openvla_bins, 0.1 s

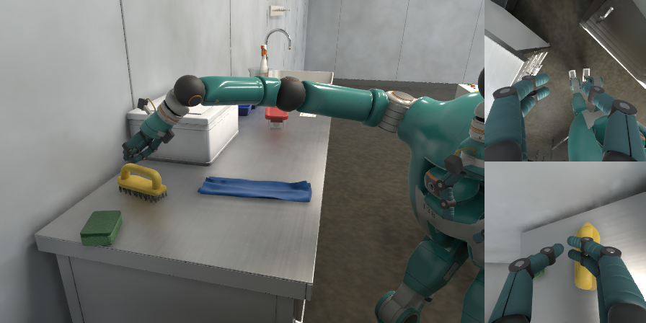R -282 -14 901, -69 63 36, 38 -11 92, 5, tips 0 -11 143, 12 11 144, -12 11 144. L 376 101 596, -1 92 38, -35 -36 86, 50, tips 0 34 145, 12 -33 147, -12 -32 146. Camera 462, 0 -92 -39

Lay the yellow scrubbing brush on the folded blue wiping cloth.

128 128 128 128 128 128 32 128 128 128 128 128 128 128 128 128 128 128 128 128 128 128 100 128 128 128 128 128 128 128 128 128
